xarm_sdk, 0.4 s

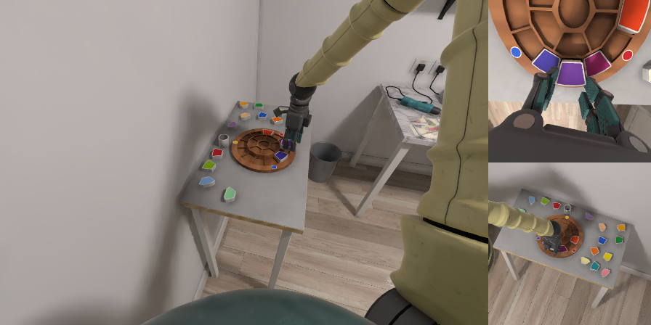R 705 -409 69, -1 -1 -100, 67 -74 0, 48. Base. Camera 128 -26 608, 68 -22 -70, -30 -95 0
arm.set_servo_cartesian([705.4, -408.8, 69.3, 180.0, 0.5, 42.4])
arm.set_gripper_position(366)
base.move(0.0, 0.0, 0.0)

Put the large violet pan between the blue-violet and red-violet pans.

arm.set_servo_cartesian([705.8, -409.7, 50.7, 180.2, 0.1, 42.9])
arm.set_gripper_position(307)
